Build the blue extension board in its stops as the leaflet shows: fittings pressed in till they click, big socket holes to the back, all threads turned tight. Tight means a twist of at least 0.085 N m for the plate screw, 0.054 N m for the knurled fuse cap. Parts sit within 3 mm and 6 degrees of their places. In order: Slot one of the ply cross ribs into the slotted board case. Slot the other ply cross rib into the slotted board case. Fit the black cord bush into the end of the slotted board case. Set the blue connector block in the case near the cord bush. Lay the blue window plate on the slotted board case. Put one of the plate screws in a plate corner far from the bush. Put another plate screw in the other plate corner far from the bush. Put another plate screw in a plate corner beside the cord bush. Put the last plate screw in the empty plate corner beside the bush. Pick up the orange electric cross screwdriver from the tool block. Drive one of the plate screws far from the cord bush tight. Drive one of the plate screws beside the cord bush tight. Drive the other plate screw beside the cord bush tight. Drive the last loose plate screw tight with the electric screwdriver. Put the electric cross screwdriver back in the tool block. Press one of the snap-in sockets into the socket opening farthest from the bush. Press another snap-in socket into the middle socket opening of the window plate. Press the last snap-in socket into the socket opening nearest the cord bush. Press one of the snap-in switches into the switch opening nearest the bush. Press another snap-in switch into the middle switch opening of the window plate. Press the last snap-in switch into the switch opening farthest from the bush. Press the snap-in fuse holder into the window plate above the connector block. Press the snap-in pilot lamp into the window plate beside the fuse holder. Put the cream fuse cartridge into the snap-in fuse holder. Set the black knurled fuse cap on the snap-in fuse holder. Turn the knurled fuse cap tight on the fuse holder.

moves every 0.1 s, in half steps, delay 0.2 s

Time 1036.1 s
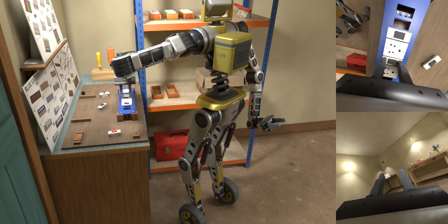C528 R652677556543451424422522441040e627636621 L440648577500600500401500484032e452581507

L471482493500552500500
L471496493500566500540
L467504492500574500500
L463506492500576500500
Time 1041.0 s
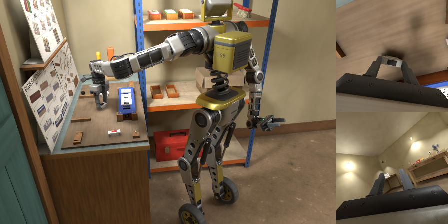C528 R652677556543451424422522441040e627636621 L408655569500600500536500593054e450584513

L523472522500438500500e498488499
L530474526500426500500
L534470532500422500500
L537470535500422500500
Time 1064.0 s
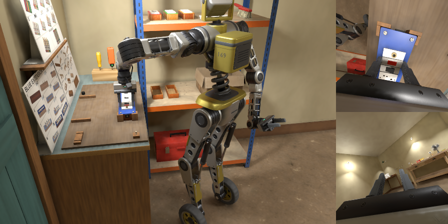C528 R652677556543451424422522441040e627635621 L443650554499600500401499484054e463562493

L498526499
L499514497
L499504497
L498502499
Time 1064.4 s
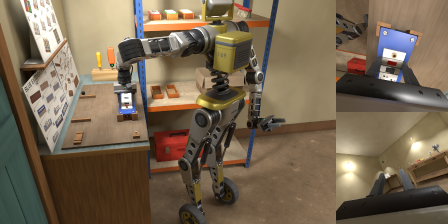C528 R652677556543451424422522441040e627636621 L443650554500600501401500485054e463562493

L498500499
hold
hold
L498500499500500500511
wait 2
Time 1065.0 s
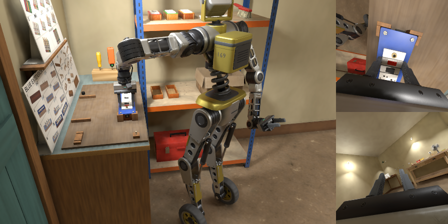C528 R652677556543451424422522441040e627636621 L443650554500600501401500485054e463562493

hold
L503494499
L502482501
L504472487500506500500
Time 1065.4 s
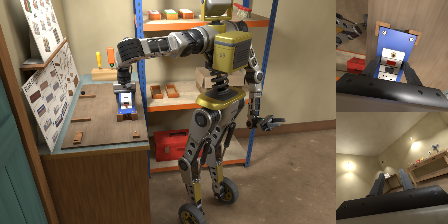C528 R652677556543451424422522441040e627635621 L443650554500600501401500485065e463562493

L513468460500516500500
L522476431500528500500e552430474
L529492408500536500500e565424474
L532502397500540500460e569424480
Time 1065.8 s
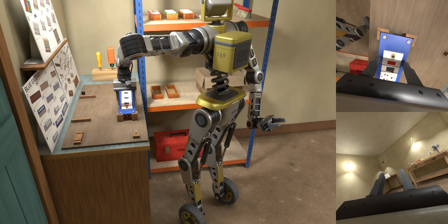C528 R652677556543451424422522441040e627635621 L445645550500600501401500490065e467555490

L533504393498542499460e567430487
L533506393498544499460e563442494
L533506393500544500490e560452496
L532504393500544500500e556462496
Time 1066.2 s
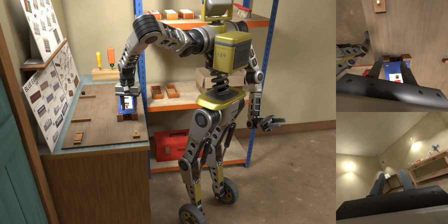C528 R652677556543451424422522441040e627635621 L451644529500600500402500519032e481539486

L531504394498544499500e552474493
L527510412498538499500
L518516443498524499500
L509514471498512499500
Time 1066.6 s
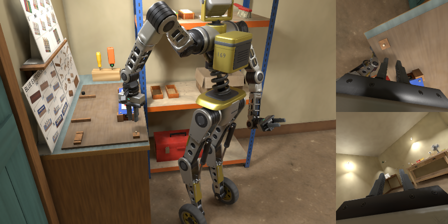C528 R652677556543451424422522441040e627635621 L458645506500600500413500549022e494531485

hold
L501502498
hold
hold
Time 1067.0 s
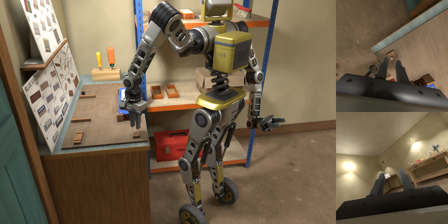C528 R652677556543451424422522441040e627636621 L461648498500600500419500559022e496531484

L500514500
L501528498
L501530498
L500520500
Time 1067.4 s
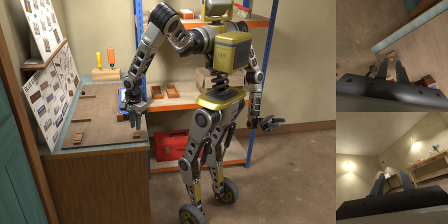C528 R652677556543451424422522441040e627636621 L461650498500600500419500558022e495532484

L499510502
L500506500
L500502500500502500500
hold
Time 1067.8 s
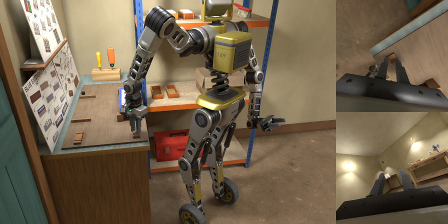C528 R652677556543451424422522441040e627636621 L461654498500600500419500558022e491534484

hold
L500500500500500500478
hold
hold
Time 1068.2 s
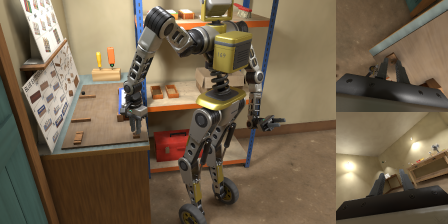C528 R652677556543451424422522441040e627636621 L461654498500600500419500559021e491535484

hold
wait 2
L500488500
L499472502
L503456509504506501500
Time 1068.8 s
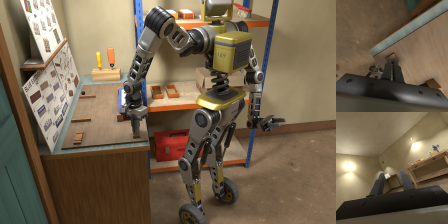C528 R652677556543451424422522441040e627636621 L461654498500600500419500559005e491535484

L508450521507516504500
L510454535515536511500e572486491
L512462543521550515500e583504482
L512470543521550515500
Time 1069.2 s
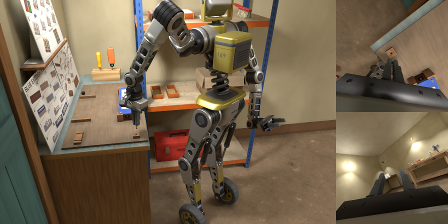C528 R652677556543451424422522441040e627636621 L462644501498600503425496566005e498529484

L513472540519546512500e549500497
L513474540518542510500e497458529
L509478532513534511500e459434550
L505484525510526509500e459450544
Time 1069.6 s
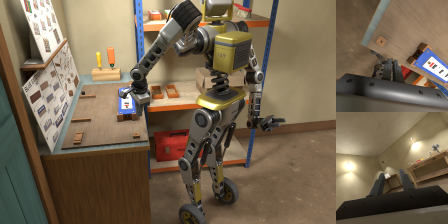C528 R652677556543451424422522441040e627636621 L465637510491597521454478586005e513530482

L501492511505514506500e481478521
Le494496505
hold
hold
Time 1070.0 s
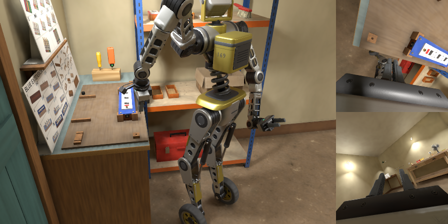C528 R652677556543451424422522441040e627636621 L466635514490596527469471591005e506520490

hold
hold
B505500494
B517500479
L499500504 B531499462
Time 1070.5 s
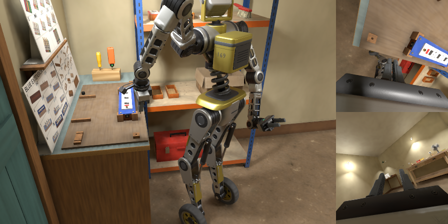C528 R652677556543451424422522441040e627636621 L466635514490596527469471591005e506520490

R497498501 L496500507501502498500 B539498451
B540498451
L500500500500500500500 B531499461
B516500479
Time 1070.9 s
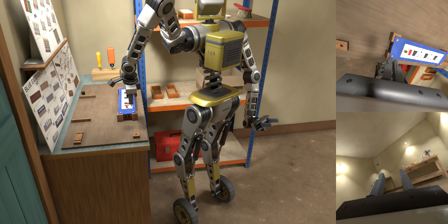C528 R640677556534451420416522451040e624636623 L450635537494596529480471594005e491520504

L504500495
R503502499
hold
hold
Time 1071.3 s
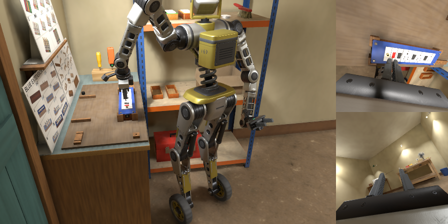C528 R634677556530451418413522455040e621636625 L444635547496596529485471595005e479520517

hold
hold
L500512500
L500524500
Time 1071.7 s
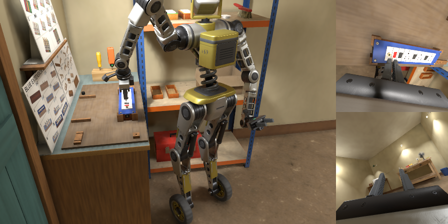C528 R635677556530451418413522455040e621636625 L444635547496596529485471594005e480520516

L502528501e482520490
L503524499499500502500e487520489
L500514500
L500506500
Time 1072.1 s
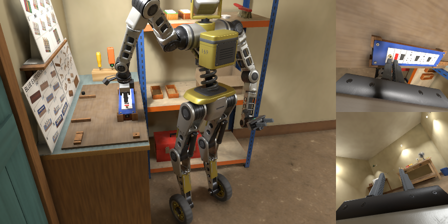C528 R634677556530451418413522455040e621636625 L445639547496596529485471594005e477523515

hold
hold
hold
L498504499
L498508499
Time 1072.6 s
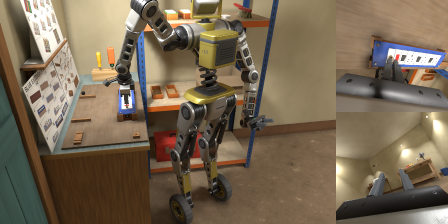C528 R635677556530451418413522455040e621636625 L445641547495596529486471594005e476524514

L500510500e498512493
L501506498e505510491
L501504498e507508492
L501502498
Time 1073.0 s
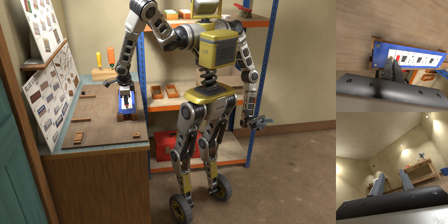C528 R634677556530451418413522455040e621636625 L444642547495596529486471594005e475525513

L501502498496498499500
L498502499486498498500
L497502501478500497500
L497504503476500497500
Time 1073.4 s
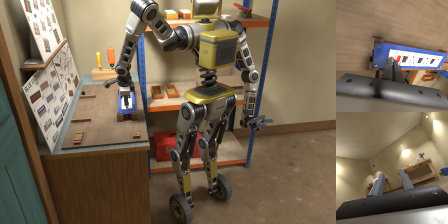C528 R635677556530451418413522455040e622636625 L445643547495596528485471595005e475526513

L497504503476500497500
L499504504476500497500
L499506504480500496500
L501510504484500497500
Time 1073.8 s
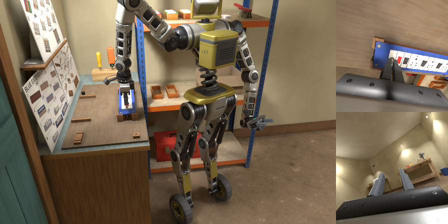C528 R635677556530451418413522455040e622636625 L444643547497599512484488598005e458518533

L501512503
L502512501
L500510500500500500500e483512514
L500512500e482512517
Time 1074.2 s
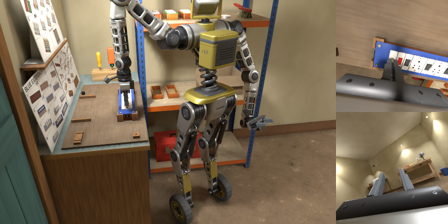C528 R634677556530451418413522455040e622636625 L444645548499600500484500599005e446518552

L500510500e486512510
L500506500e494506505
Le499502502
hold
